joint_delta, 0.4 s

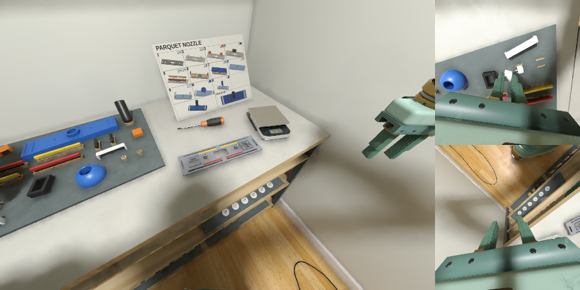R joints 144 72 -111 116 148 -123 85, 452 -360 154, -1 -1 -100, 0 100 -1, 40. L joints 126 107 -92 112 142 -136 60, 344 551 104, 0 1 -100, -6 100 1, 15. Torso joints 173. Base. Head 2 47. Camera 225 3 404, 69 3 -73, 4 -100 0

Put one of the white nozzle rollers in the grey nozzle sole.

R499500500500499501499500 L489413494602518554351493 B500500500
